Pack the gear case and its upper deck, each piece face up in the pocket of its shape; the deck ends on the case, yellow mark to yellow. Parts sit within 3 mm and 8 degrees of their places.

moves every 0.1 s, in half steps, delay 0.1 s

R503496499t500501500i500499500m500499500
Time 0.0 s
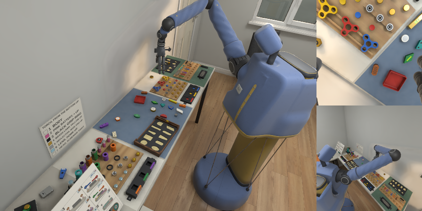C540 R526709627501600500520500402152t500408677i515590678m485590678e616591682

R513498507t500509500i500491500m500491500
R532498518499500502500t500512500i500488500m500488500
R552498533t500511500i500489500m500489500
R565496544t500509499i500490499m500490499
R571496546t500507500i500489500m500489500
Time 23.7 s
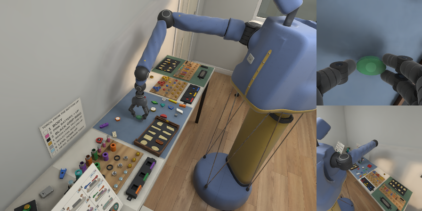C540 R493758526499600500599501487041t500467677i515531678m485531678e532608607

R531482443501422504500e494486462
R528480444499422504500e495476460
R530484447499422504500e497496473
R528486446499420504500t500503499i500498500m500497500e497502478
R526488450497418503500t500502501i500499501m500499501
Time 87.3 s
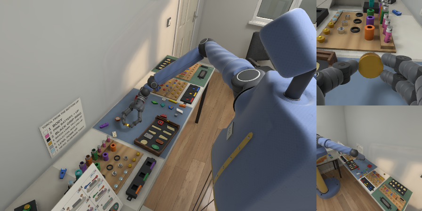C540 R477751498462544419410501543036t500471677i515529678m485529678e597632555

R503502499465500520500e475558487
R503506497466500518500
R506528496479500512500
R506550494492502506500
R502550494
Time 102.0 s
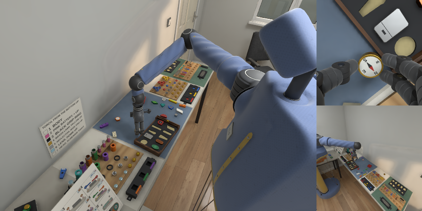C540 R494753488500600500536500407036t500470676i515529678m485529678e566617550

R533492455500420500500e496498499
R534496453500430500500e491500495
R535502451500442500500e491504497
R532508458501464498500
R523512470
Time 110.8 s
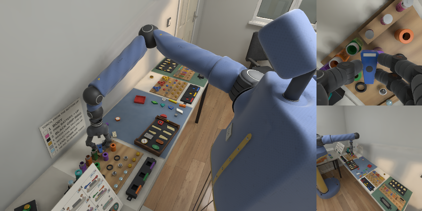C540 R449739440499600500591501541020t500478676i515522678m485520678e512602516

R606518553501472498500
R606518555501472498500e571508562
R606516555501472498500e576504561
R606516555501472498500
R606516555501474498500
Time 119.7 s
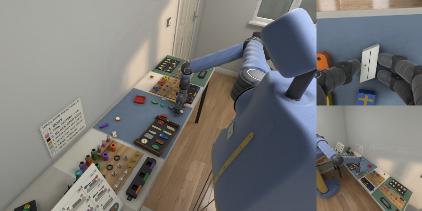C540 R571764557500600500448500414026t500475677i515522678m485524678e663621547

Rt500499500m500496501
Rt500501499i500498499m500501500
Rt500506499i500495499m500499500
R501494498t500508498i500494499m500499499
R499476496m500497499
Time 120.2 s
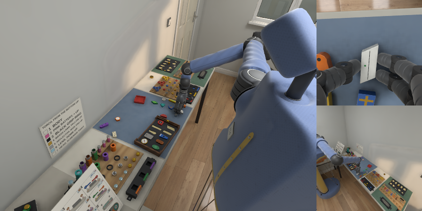C540 R571764557500600500448500414023t500476677i515521679m485522678e663621547

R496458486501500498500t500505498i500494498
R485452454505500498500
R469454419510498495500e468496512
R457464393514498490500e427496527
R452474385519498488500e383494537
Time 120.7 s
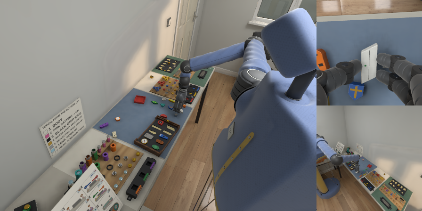C540 R568755548501600504449504414022t500477676i515521678m485522678e662620547

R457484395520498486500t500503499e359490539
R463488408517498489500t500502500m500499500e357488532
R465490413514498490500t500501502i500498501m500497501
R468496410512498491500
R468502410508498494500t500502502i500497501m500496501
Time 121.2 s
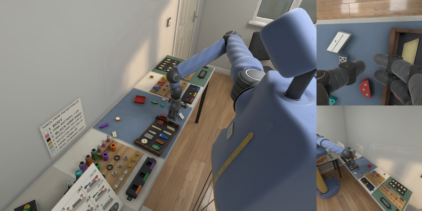C540 R556751523511597520451523416012t500482675i515515677m485519677e627618556

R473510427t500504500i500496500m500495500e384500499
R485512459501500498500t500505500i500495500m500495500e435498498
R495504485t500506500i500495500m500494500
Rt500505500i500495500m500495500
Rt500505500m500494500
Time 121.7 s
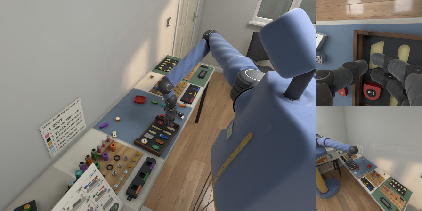C540 R550753508514596525453528416002t500487677i515510678m485513678e601619557

R502492501t500502499m500498499
R506482506500496500500t500505498i500496499m500496498
R514476514500486500500t500505498i500496498m500496498
R522480523497464501500
R527490526495446502500t500503499i500497499
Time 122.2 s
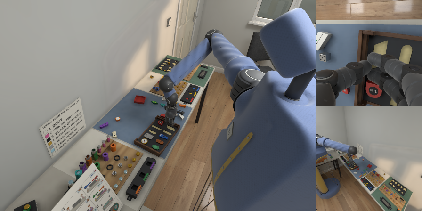C540 R552750511511596525460527413000t500493676i515506677m485507677e612618557

R527496526493440502500t500497500i500503500m500503500
R521496524493438502500t500486501i500514501m500514501
R516496521493438502500t500479501i500522501m500518501e622492484
R517496519491438501500t500480501i500520501m500520501e618488478
R517496519492436499500i500513500e608490477
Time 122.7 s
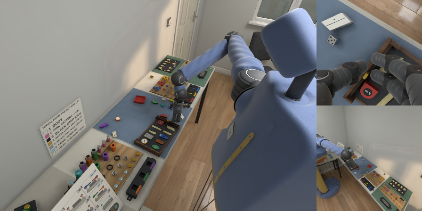C540 R557750518498598520513520403019t500478677i515520678m485519678e642617554

R518498521494434500500m500507500e599492474
R518498521494432498500e585494475
R518498521495428496500e574498477
R514498520495426496500e555492482
R518504521494424494500e540496484
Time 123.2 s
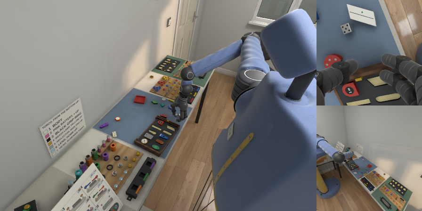C540 R561750523491599510569513429037t500470677i515529678m485529678e661616548

R517502523496420492500e529498489
R518504526496416492500e517496493
R518504526497414490500e502492501
R520508528500414489500e489492507
R521510531501416490500e487494506
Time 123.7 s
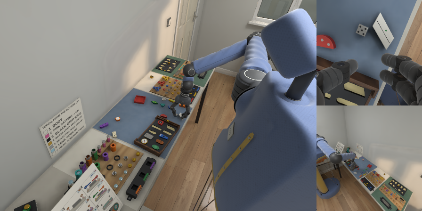C540 R567751530495600500600505496037t500470677i515529678m485529678e664614547

R525512532503422492500e496496501
R526512535503436497500
R527512533503462499500
R521510524500484500500
R511504510500496500500
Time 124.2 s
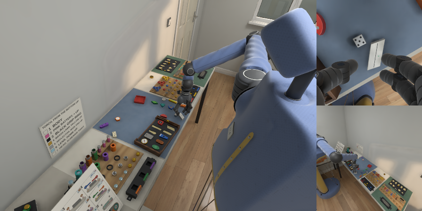C540 R573756539500600500587500549037t500470677i515529678m485529678e665612546

R504498501
hold
hold
R500512500
R500526500500502500500
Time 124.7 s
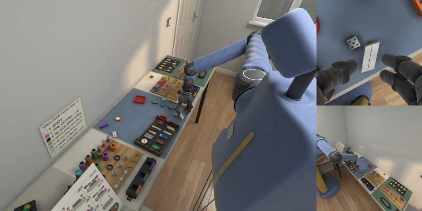C540 R574756540500600500587500549037t500470677i515529678m485529678e665612546

R501530498
R503524499t500505500i500496500m500496500
R501516498t500506500i500495500m500495500e492508504
R501510498i500495500m500495500
R501504498t500506500i500495500m500495500
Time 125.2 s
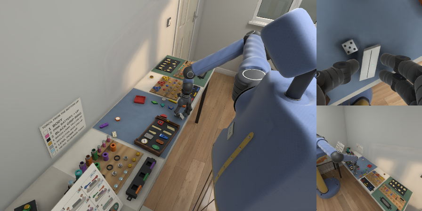C540 R574763541500600499587500549031t500473677i515527678m485527678e661613548

Rt500506500i500495500m500495500
R501498496t500503500i500499500m500495500
Rt500500499m500499500
Rt500504498i500497499m500498499
Rt500507497i500495498m500497498
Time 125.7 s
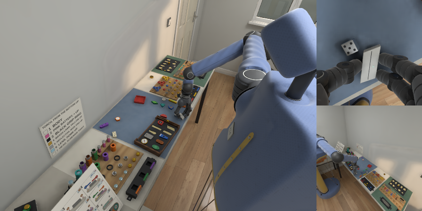C540 R574764541500600499587500549024t500477677i515524678m485522678e661613548

Rt500507498m500497499
hold
R501486498m500496499
R501464498
R494452487501514503500i500495499
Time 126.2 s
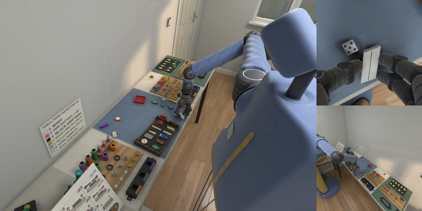C540 R574762541500600499587500549022t500478676i515524678m485522678e661613548

R482454468499536504500
R473464456498558506500e507508498
R473478456497576508500e511514498
R475486462498586512500e515510493
R480490465500588513500e513506494
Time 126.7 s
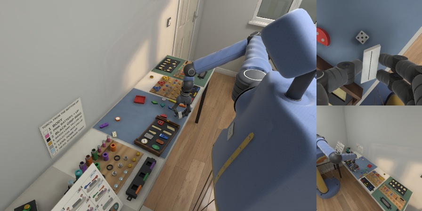C540 R567753532493600501600507494022t500478676i515524678m485522678e666614546

R484490469500586511500e506510496
R483490471503582510500e495510502
R483490471504578508500e480508508
R485492471504576506500e466508513
R484492473505572504500e450504520
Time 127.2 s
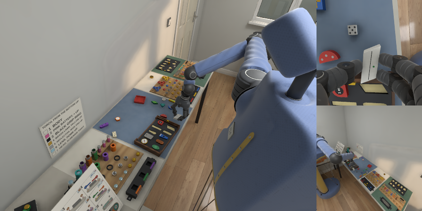C540 R562752524489599511568515428022t500478676i515524678m485522678e662616547

R485492476505568504500e440502519
R483492475507566505500e429502521
R486496474508564503500e416508521
R483494475508562501500
R485498476506560500500
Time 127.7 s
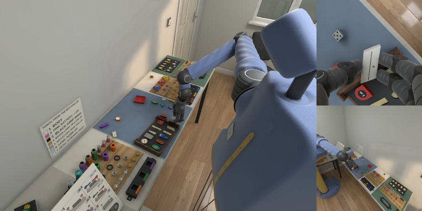C540 R559751519495598521520522404022t500478676i515524678m485522678e647617552

R483498475507560498500
R483500471507560498500
R479502465505562498500
R477506464503556497500
R477512464501536498500
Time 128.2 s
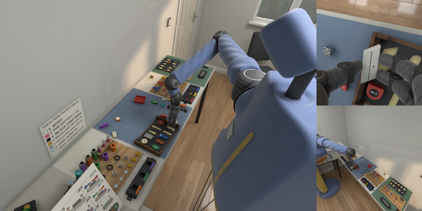C540 R554751512509596525467527410022t500478676i515524678m485522678e617619557

R482512468500516500500
R490506480
hold
hold
R503506499500502500500e498496499
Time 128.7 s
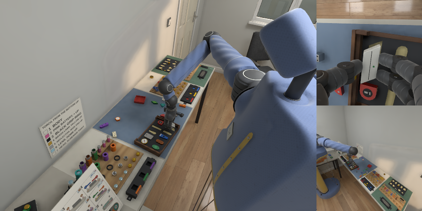C540 R550754507512596524456527414022t500478676i515524678m485522678e602621557

R503516497
R501518496500502500500
R503514499
R503510499
R503506497
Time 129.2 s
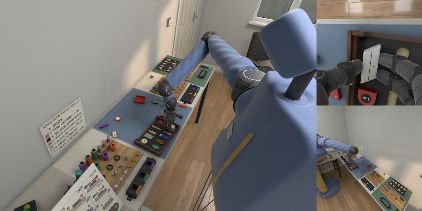C540 R550758507513596524455527415022t500478676i515524678m485522678e599621557

R501504496
R501504496t500503499i500496499m500496499
Rt500501500i500499500m500499500
Rt500499500i500501500m500501500
Rt500498500i500502500m500503500
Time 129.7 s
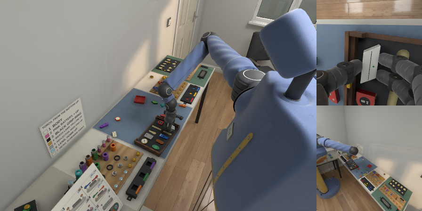C540 R550760507513596524455527415023t500477677i515524678m485522678e599622557

Rt500497500i500504500m500504500
Rt500496500i500505500m500504500
R501496498t500496500i500504500
Rt500496500
Ri500502500
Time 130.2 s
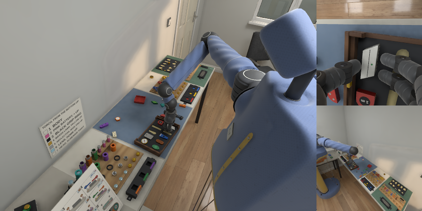C540 R550760507513596524455527415031t500474677i515528678m485527678e599622557

Rt500499500i500502500
hold
Rt500501500i500502500
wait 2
R503476499t500501500i500499500m500499500
R506456508t500504499i500497500m500496499
R518456538497498501500t500505499i500496500m500495499
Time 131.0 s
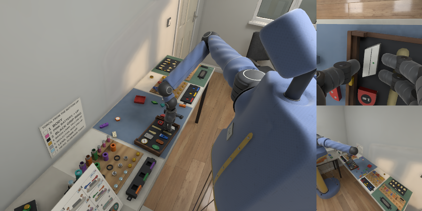C540 R550757508512596524455527415033t500473677i515529678m485527678e600621557

R530468570495494502500t500499500i500498500m500499500
R537478587492492504500i500498500
R538488590490490505500
R536492589489488507500
R537494598487484508500
